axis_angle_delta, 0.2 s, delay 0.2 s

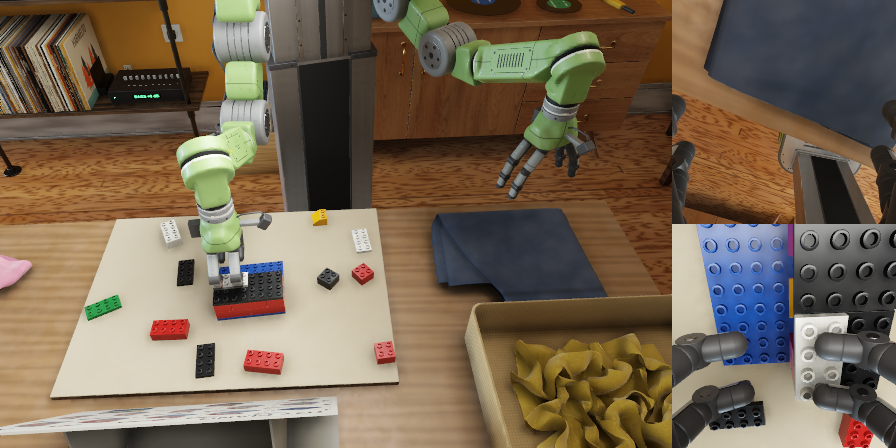R 449 -300 64, 5 -1 -100, 99 -12 5, 39, tips 18 -29 131, 18 26 126, -18 26 126, -18 -28 130. L 424 329 143, 0 -1 -100, 20 -98 1, 126, tips 18 74 147, 18 -74 147, -18 -74 147, -18 74 147. Base. Camera 1120 -236 824, -69 15 -71, 23 97 -2

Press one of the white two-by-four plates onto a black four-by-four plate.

right position: -0.6 0.2 -1.7; rotation: 0.19 0.98 0.03 2.9; gripper: 4.8; thumb: 0.0 0.0 0.0; index: 0.0 0.9 1.1; middle: 0.0 0.8 1.1; ring: 0.0 0.0 0.0
left position: 0.1 -0.1 0.0; rotation: 0.48 0.88 -0.02 0.2
base: 0.0 0.0 0.0
